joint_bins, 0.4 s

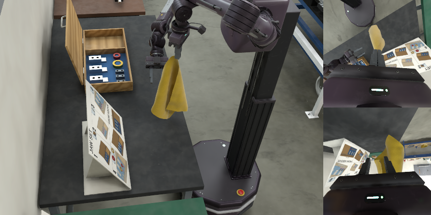R joints 52 53 -94 99 -17 17 42, 429 -40 144, 11 84 -53, -99 13 0, 40. L joints 137 37 -115 126 -73 33 143, 376 130 421, 0 0 -100, 54 84 0, 0. Torso joints 927. Base. Camera 678 1366 1348, -14 -70 -70, -99 15 5

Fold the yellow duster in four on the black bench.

128 128 128 128 128 128 128 92 128 128 128 128 128 128 128 0 128 128 128 128
